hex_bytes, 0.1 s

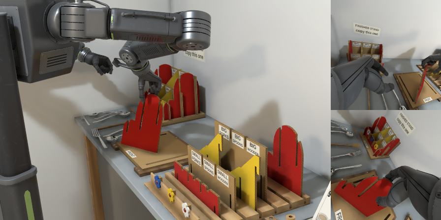R -88 439 1499, -6 99 -8, 58 10 81, 40, tips 13 13 104, 20 65 106, 6 66 106, -8 34 56, -18 33 50. L -262 389 1741, 33 60 -73, -89 -5 -45, 14, tips 13 -21 105, 13 -57 106, 5 -37 62, -8 -34 55, -18 -33 50. Base. Camera 612, -2 31 95, 100 6 0

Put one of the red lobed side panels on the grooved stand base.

7FE8048007F58058008308008148068007E68008007EC800800800800800800800800800800800800800D2B800800800800800800800800800800800800800800800800800800
